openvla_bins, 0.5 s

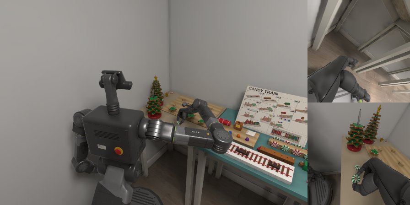R 186 136 1246, -33 88 34, -32 -45 84, 15, tips 15 24 124, 15 64 125, 7 43 69, -10 40 61, -21 39 55. L -120 590 1371, 86 39 -33, -41 15 -90, 96, tips 15 12 123, 21 -106 124, 4 -106 125, -13 -107 122, -28 -104 102. Base. Camera 1670, -6 -87 -49

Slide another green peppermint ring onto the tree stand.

81 48 145 128 128 128 0 128 130 128 128 126 128 127 129 125 128 129 127 128 129 127 128 128 128 128 128 128 255 128 128 128 128 128 128 128 128 128 128 128 128 128 128 128 128 128 128
